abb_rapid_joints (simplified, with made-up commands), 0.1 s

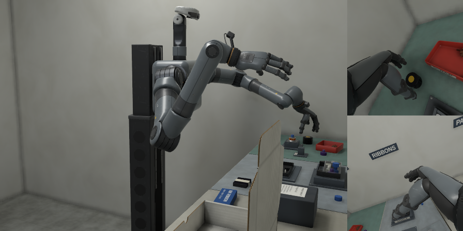R joints 9 44 44 126 -114 82 -119, 489 -316 1186, 56 65 -51, 80 -58 14, 96, tips 17 -13 122, 29 106 123, 6 107 125, -18 107 121. L joints 56 70 -71 97 44 -73 96, 650 364 852, 0 0 -100, -71 -71 0, 85, tips 16 4 124, 28 -97 125, 6 -97 124, -13 -40 66. Torso joints 598. Base. Camera 542 -1565 1232, -31 94 -17, 95 32 0
T_ROB_R: MoveAbsJ [9.4,44.4,43.8,126.0,-113.7,81.9,-118.9], v10, fine, tool0;
T_ROB_R: g_MoveTo 96.0;
T_ROB_R: Set_thumb [16.8,-12.7,121.9];
T_ROB_R: Set_index [29.1,106.0,123.5];
T_ROB_R: Set_middle [5.6,107.0,124.6];
T_ROB_R: Set_ring [-18.0,106.8,121.1];
T_ROB_L: MoveAbsJ [56.1,70.1,-71.1,97.3,43.7,-72.9,96.4], v10, fine, tool0;
T_ROB_L: g_MoveTo 84.6;
T_ROB_L: Set_thumb [16.5,4.0,123.7];
T_ROB_L: Set_index [28.2,-97.2,124.8];
T_ROB_L: Set_middle [5.6,-97.1,124.4];
T_ROB_L: Set_ring [-13.1,-40.2,66.2];
Set_torso [598.1];
Set_base [0.0,0.0,0.0];

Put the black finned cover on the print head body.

T_ROB_L: MoveAbsJ [55.8,69.8,-71.3,96.9,43.3,-72.6,96.6], v20, fine, tool0;
T_ROB_L: g_MoveTo 83.0;
T_ROB_L: Set_thumb [16.5,1.4,123.7];
T_ROB_L: Set_index [28.0,-94.7,124.9];
T_ROB_L: Set_middle [5.6,-94.2,124.4];
T_ROB_L: Set_ring [-13.4,-40.8,65.7];
